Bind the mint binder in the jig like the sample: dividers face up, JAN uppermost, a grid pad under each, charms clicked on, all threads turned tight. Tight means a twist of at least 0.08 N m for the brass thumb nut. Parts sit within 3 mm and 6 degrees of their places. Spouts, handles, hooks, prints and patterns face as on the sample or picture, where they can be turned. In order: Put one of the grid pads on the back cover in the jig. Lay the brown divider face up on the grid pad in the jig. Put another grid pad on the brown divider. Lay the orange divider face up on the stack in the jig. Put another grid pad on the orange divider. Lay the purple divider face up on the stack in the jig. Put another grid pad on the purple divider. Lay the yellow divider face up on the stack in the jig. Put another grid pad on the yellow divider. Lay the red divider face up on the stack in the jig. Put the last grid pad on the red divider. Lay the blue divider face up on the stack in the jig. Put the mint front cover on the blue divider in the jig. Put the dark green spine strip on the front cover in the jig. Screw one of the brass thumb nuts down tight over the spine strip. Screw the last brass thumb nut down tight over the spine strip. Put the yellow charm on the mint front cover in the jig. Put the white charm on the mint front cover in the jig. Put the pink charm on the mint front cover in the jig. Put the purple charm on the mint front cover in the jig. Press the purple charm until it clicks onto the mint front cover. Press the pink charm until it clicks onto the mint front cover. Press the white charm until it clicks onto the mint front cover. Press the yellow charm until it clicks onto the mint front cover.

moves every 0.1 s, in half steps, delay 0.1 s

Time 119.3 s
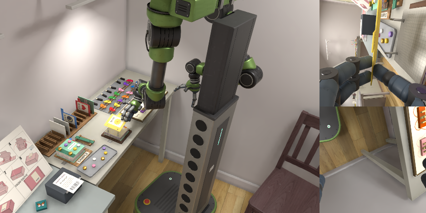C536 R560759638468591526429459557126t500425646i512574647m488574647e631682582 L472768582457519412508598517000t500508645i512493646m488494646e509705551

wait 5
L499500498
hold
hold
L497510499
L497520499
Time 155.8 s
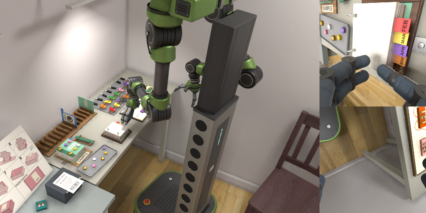C536 R560759638468591526429459557126t500425646i512574647m488574647e631682582 L471771585473577443534563570009t500514645i512488647m488488647e516706527

L393460496535500483500
L366472496530500487500
L353480495526500489500t500501500
L350482494526500489500
L349482492526500489500
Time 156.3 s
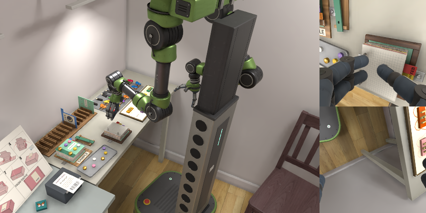C536 R560759638468591526429459557126t500425646i512574647m488574647e631682582 L446765586483591462539542582012t500515645i512486647m488486647e513707535

L349482492526500489500
L351482491526500489500
L352482493526500489500
L355482493526500489500
L365482494525500490500
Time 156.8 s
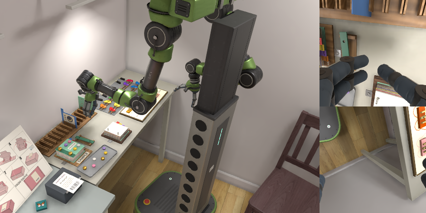C536 R560759638468591526429459557126t500425646i512574647m488574647e631682582 L416762585491597480542522588012t500515645i512486647m488486647e492704545

L383486493522500492500
L416500495515500494500
L447512498511500498500
L474514498
L492508498
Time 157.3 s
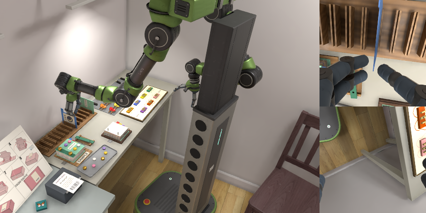C536 R560759638468591526429459557126t500425646i512574647m488574647e631682582 L399762585496599490543511590012t500515645i512486647m488486647e476698547

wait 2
L503498501500500500500
hold
L502504499
L502512499
L502520499
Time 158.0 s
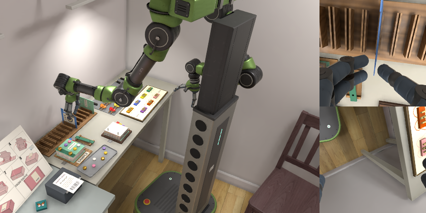C536 R560759638468591526429459557126t500425646i512574647m488574647e631682582 L398763585496599491543510590012t500515645i512486647m488486647e475698547

L503524501
L503520501
L503512501
hold
hold
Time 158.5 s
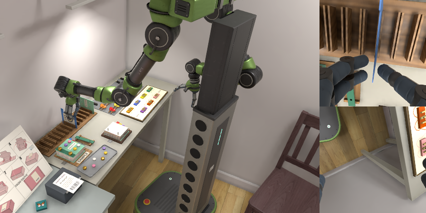C536 R560759638468591526429459557126t500425646i512574647m488574647e631682582 L398767585496599490543510590012t500515645i512486647m488486647e474698548

hold
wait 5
Lt500495500i500505500m500506500
L503502501
Li500505500m500506500
Lt500495500i500506500m500506499
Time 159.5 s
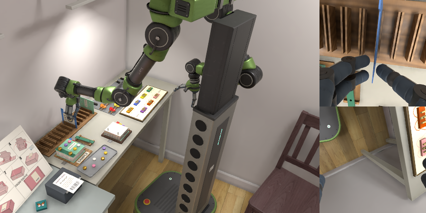C536 R560759638468591526429459557126t500425646i512574647m488574647e631682582 L399767585496599491543510590004t500511645i512489647m488490647e475698548

Lt500495500i500506500
L502498499t500495500m500504500
L502496499t500498499i500502499m500502499
L502492499t500495497i500504497m500506497
L502478499t500492495i500506496m500508496
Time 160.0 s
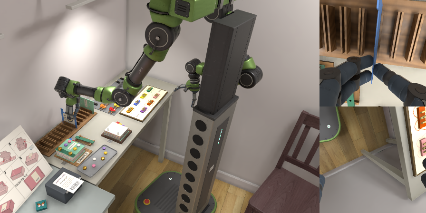C536 R560759638468591526429459557126t500425646i512574647m488574647e631682582 L399767585496599491543510590000t500509646i512493647m488493647e475698548

L504460499
L515440497495500503500t500491496i500507497
L534428496487500506500
L563438493475500510500
L588456490466500514500
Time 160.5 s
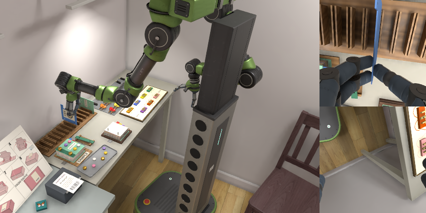C536 R560759638469591526429459557126t500425646i512574647m488574647e631682582 L401758585493599487543515589000t500508645i512494646m488494646e480700547

L606474488459500518500
L611482489458498520500
L611490489456498521500
L608496491456500521500
L603504494456500521500
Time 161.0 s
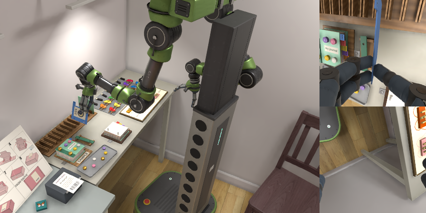C536 R560759638468591526429459557126t500425646i512574647m488574647e631682582 L422753582481589460538545581000t500508645i512493646m488494646e500705544

L599512499456500521500
L597518503456500521500
L594522506456500521500
L594526506456500521500
L592528507456500521500
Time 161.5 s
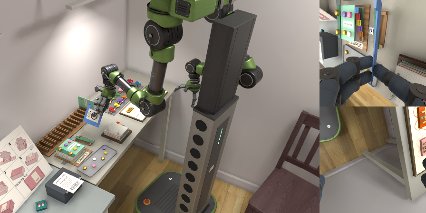C536 R560759638468591526429459557126t500425646i512574647m488574647e631682582 L440755581470571437530570564000t500508645i512494646m488494646e508706540

L592528507456500521500
L592528507458500520500
L591528508458500520500
L589530506458500520500
L579530506461500517500
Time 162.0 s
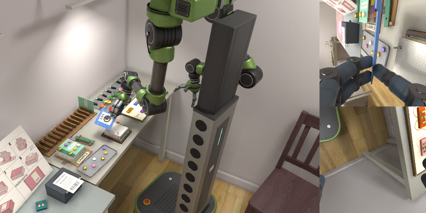C536 R560759638468591526429459557126t500425646i512574647m488574647e631682582 L459760582461543419518590539000t500508645i512494646m488494646e510706542

L568530504467500516500
L550532502478498510500
L532534500486498505500
L514526500494498502500
hold
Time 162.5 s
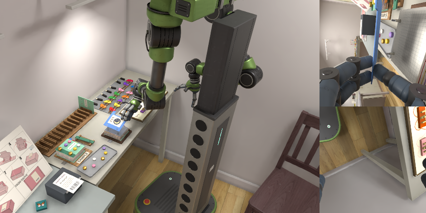C536 R560759638468591526429459557126t500425646i512574647m488574647e631682582 L472766583458520412508598518000t500508645i512494646m488494646e509705551

L502506499500500500500
hold
hold
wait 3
L497500499
hold
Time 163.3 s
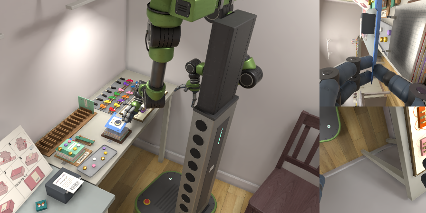C536 R560759638468591526429459557126t500425646i512574647m488574647e631682582 L472768583458519411508598517000t500508645i512494646m488494646e509705552

Lt500492497m500508497
hold
hold
L500510500499498498500
L500520500496498498500
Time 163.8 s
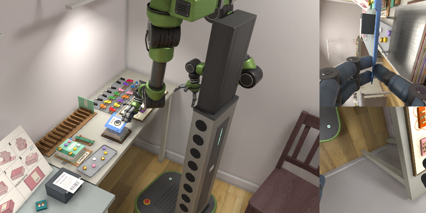C536 R560759638468591526429459557126t500425646i512574647m488574647e631682582 L472768583458519411508598517000t500508645i512494646m488494647e509705552

L500524500498498497500
L502522499501498497500
L499516498506500498500
L501512497509500496500
hold
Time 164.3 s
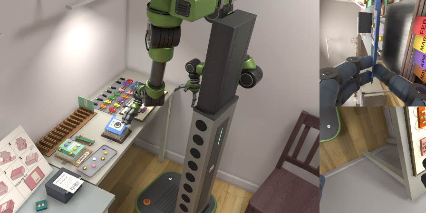C536 R560759638468591525429459557126t500425646i512574647m488574647e631682582 L472772583459520411510598517000t500508645i512494646m488495647e508704555

L501502497
hold
hold
hold
L499500498508500497500t500496498i500503499m500504498
L499500496515500494500t500499500i500501500m500501500
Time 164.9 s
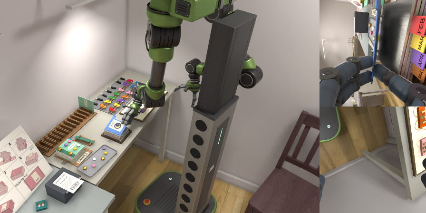C536 R560759638468591526429459557126t500425646i512574647m488574647e631682582 L472773583459523412511597520000t500508645i512494646m488495647e509705553

L499500496526500489500t500502500i500499500m500498500
L498500494536500485500t500503500i500497500m500497500
L497498492542500483500t500504500i500496500m500496500
L498498494545502484500t500506500i500494500m500493500
L503498501546502483500t500504500
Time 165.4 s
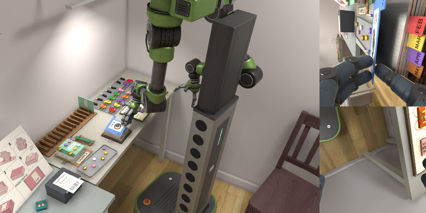C536 R560759638468591525429459557126t500425646i512574647m488574647e631682582 L472774582463545419520589540004t500512645i512490647m488491647e511706540

L507496510545500481500
L507484514544500479500
L503468518544500479500
L483454524544500482500
L457448532542500483500
